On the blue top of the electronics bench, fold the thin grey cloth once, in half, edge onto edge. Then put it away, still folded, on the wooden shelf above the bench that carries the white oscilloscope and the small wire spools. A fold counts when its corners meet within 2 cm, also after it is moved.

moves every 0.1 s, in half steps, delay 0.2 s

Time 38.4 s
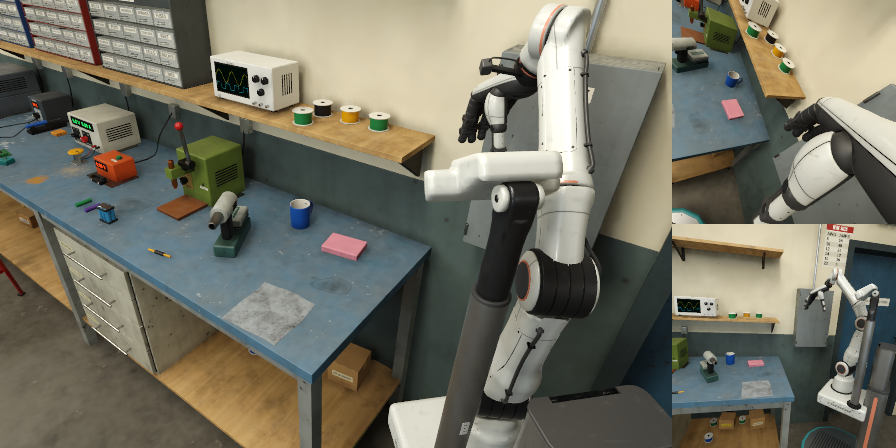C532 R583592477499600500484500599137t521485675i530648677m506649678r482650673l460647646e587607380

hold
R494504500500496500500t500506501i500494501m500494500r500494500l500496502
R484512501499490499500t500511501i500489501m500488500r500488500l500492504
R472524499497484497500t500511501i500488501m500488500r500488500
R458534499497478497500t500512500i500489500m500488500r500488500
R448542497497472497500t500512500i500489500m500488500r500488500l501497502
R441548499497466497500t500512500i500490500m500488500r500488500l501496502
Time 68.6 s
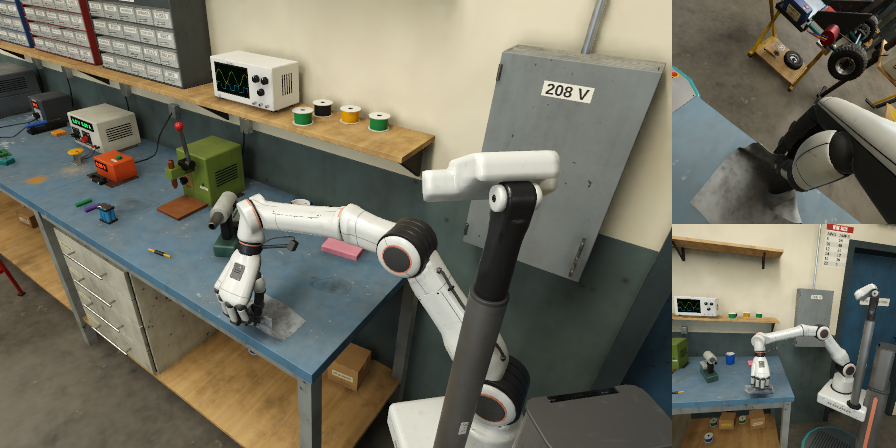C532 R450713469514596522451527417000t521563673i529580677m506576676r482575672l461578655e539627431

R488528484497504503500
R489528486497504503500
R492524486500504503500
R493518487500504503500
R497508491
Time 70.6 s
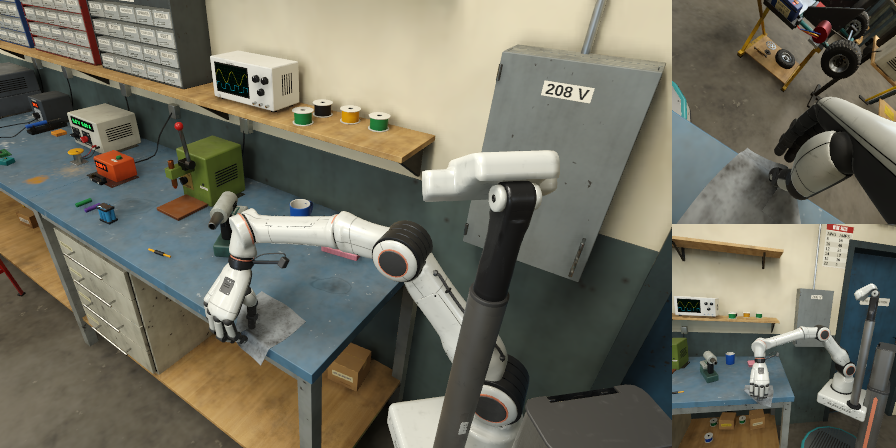C532 R444716463513597520446524419021t522545677i530587678m506587678r482588672l461590655e538628429

R527484546488508508500
R535496563486510511500
R541498572484512512500
R542500570486512511500
R538502563487510510500
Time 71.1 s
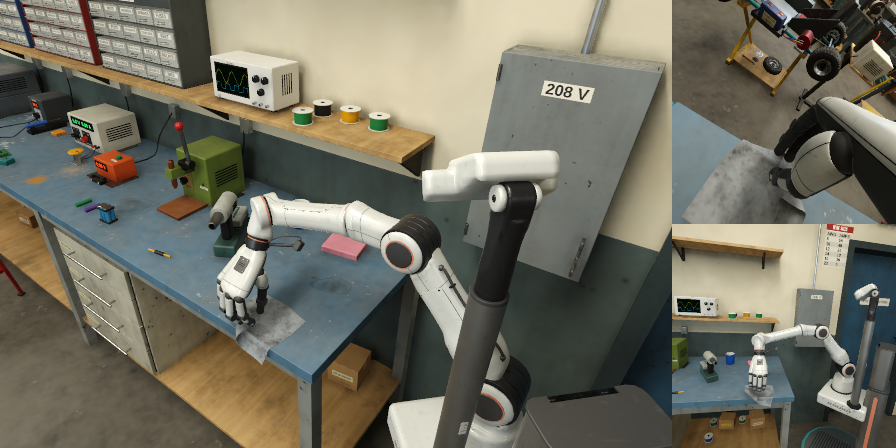C532 R451712476506599509438510422020t521546677i530587678m506587678r482588672l461590655e544627436

R533506555490508507500
R527510546494506506500
R523518539497502503500
R519522532
R515522524500500500500
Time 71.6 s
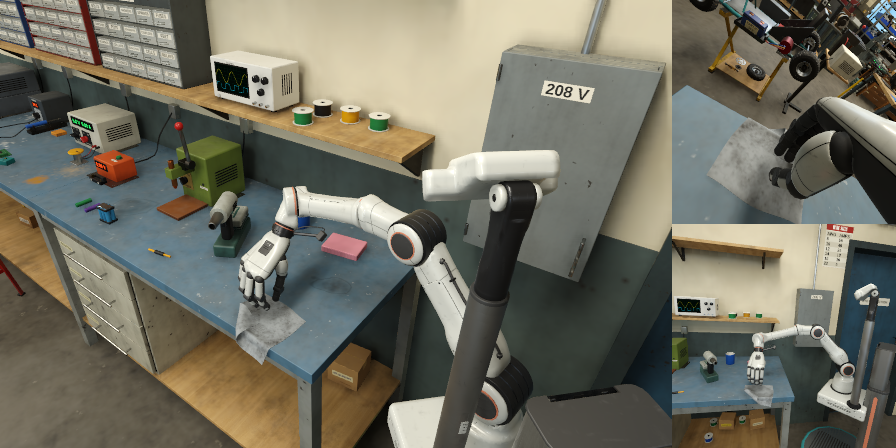C532 R459715490500600499433499426020t521546677i530587678m506587678r482588672l461590655e547630445

R512516519
R508508509
hold
hold
R501504499
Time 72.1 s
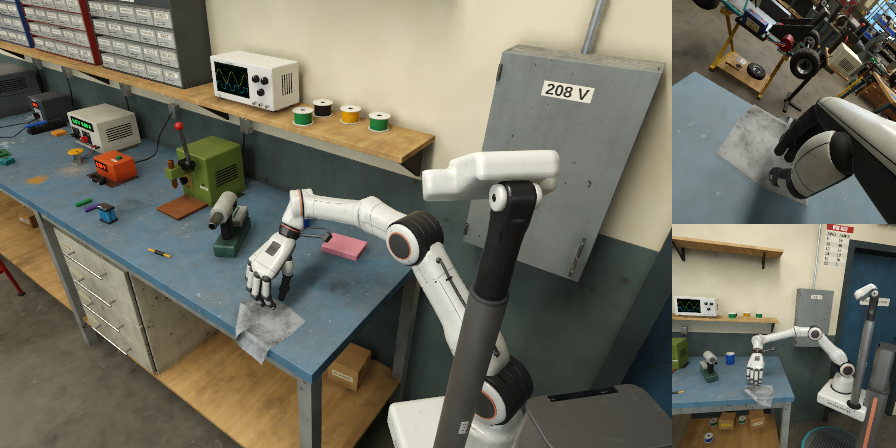C532 R461719494500600499433499426020t521546677i530587678m506587678r482588672l461590655e547632448

R501514499
R503520497500502500500
R503520497
R503516497
R503514497
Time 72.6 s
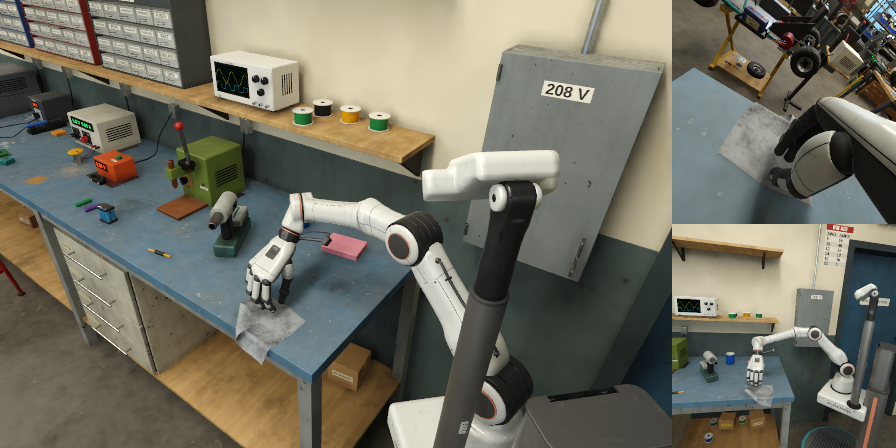C532 R461723494500600499433499426020t521546677i530587678m506587678r482588672l461590655e546633448

hold
hold
hold
hold
hold
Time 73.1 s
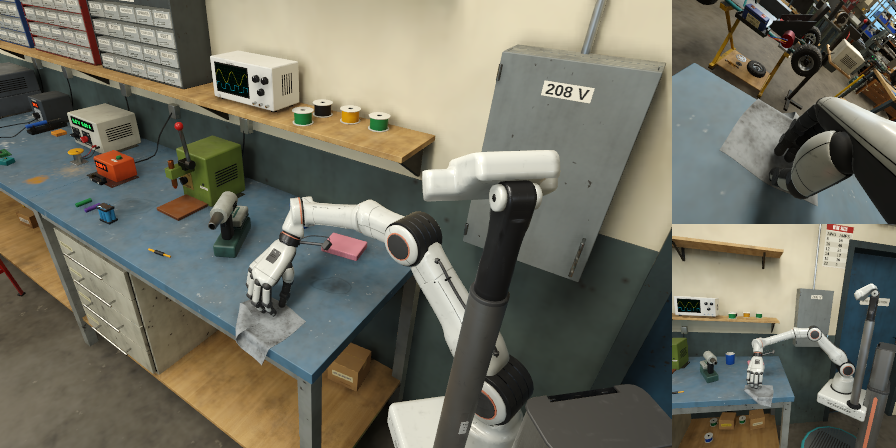C532 R461725494500600499433499426020t521546677i530587678m506587678r482588672l461590655e546633449

R501500499
R501502499503500500500
R501504499
R503506497
hold
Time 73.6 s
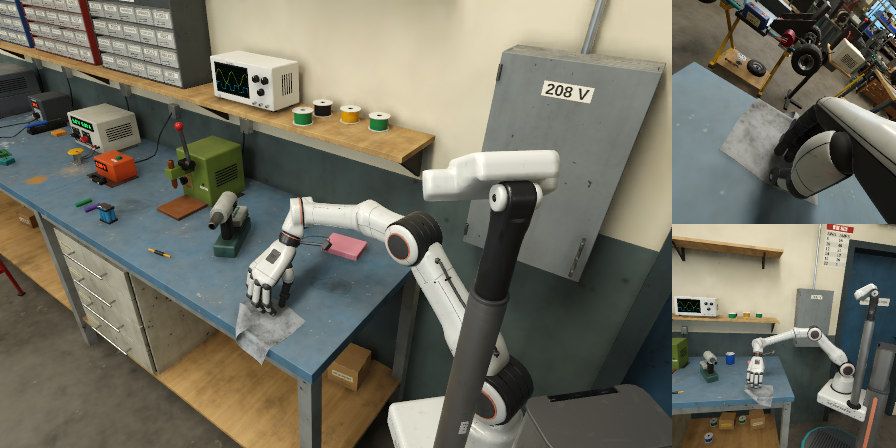C532 R461725494500600500433500426020t521546677i530587678m506587678r482588672l461590655e546633448

Ri500501500
hold
Ri501501500
R501504499500498500500
R495504489
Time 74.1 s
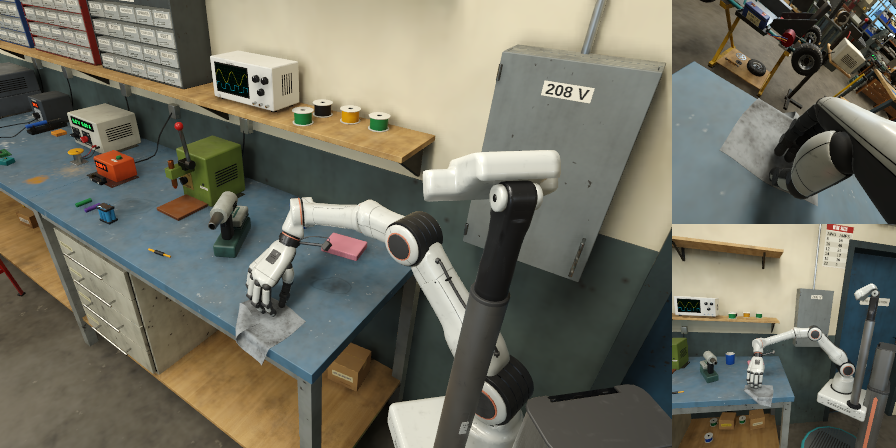C532 R461725494500600500432500426020t521546677i530587678m506587678r482588672l461590655e546633448

R485504478500496500500t500500499
R479504470500494500500t500500499i500501500
R478504468499494501500
R478502468499494501500
R475502468500492500500r500498500l500499500
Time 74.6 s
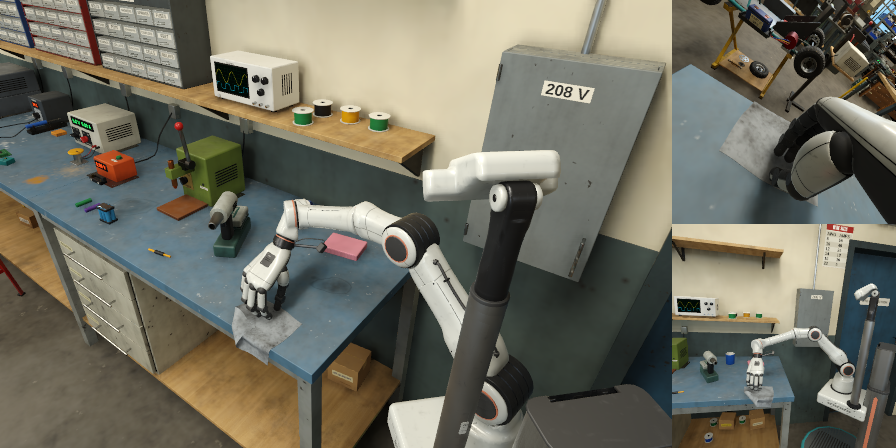C532 R456725489500600500435500424020t521546676i530586677m506587678r482588672l461590655e544634447

R475502468500492500500t500504500i499499500m500499500r500494500l500495500
R477502467500494500500t501507498i499497499m500498499
R482502473500496500500t501507498
R485502478499496501500t500504499i500499500r500498500l500498500
R493502487t500500501
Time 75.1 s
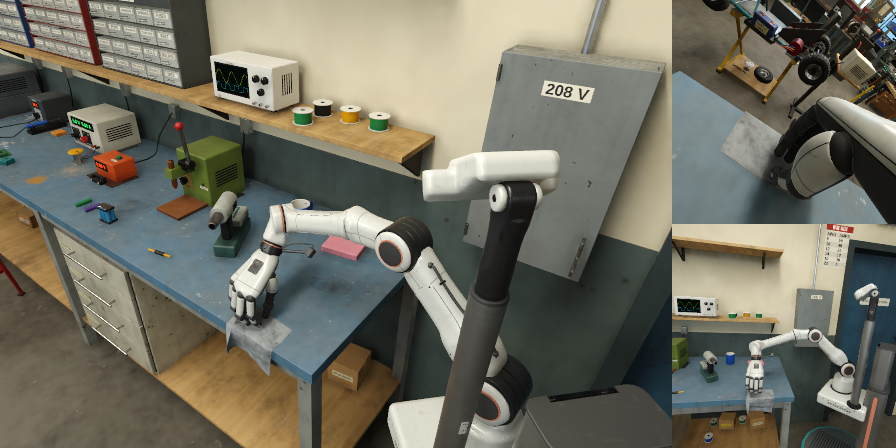C532 R450726481500600500440500420012t522551675i529583676m506585677r482583672l460586655e540635444

hold
Rt500498501
R501502499m500500501r500499500l501499500
Rt500497501
Ri500502501r500499500l500499500
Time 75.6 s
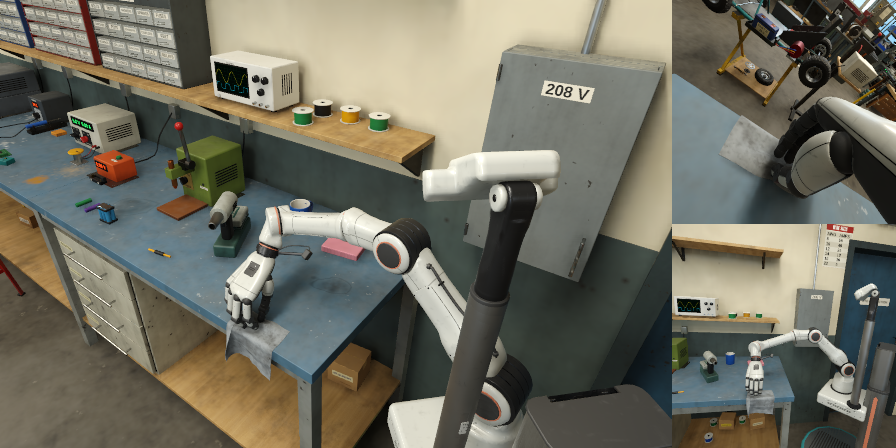C532 R448725480499600499441499419011t522552675i529583677m506585677r482581672l461584655e540635444

Rr500499500l500499500
Rt499497501
Rr500499500l500499500
Rm500499500
hold
